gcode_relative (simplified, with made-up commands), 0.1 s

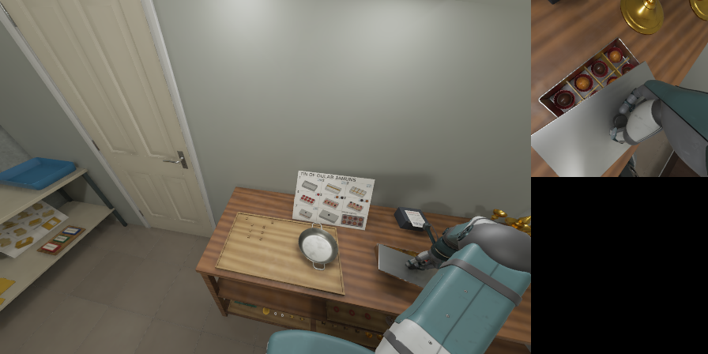R 505 -342 119, -2 61 -80, 2 -80 -61, 5, tips 10 34 123, 18 69 108, 6 40 64. Base. Camera 24 191 890, 76 16 -63, 21 -98 0

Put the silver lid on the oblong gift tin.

G91 G1 X0.4 Y-9.6 Z-4.5 A-0.1 B0.1 C-0.2 S0.0
